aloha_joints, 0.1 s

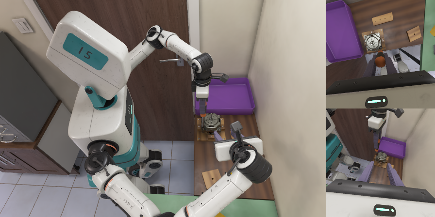R joints 90 50 -57 76 -54 94 -52, 505 -183 323, -1 77 -63, 100 0 0, 50. L joints 122 11 -104 77 -58 91 49, 468 25 236, 0 0 -100, -23 -97 0, 29. Torso joints 280. Base. Camera 347 -581 970, -6 66 -75, 99 -8 -15
[2.122, 0.195, -1.812, 1.349, -1.018, 1.585, 0.862, 0.22, 1.566, 0.871, -0.999, 1.327, -0.934, 1.643, -0.901, 0.39, 0.280, 0.000, 0.000, 0.000]

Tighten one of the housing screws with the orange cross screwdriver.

[2.178, 0.175, -1.895, 1.345, -0.944, 1.536, 1.309, 0.00, 1.567, 0.870, -0.999, 1.324, -0.933, 1.645, -0.901, 0.39, 0.279, 0.000, 0.000, 0.000]
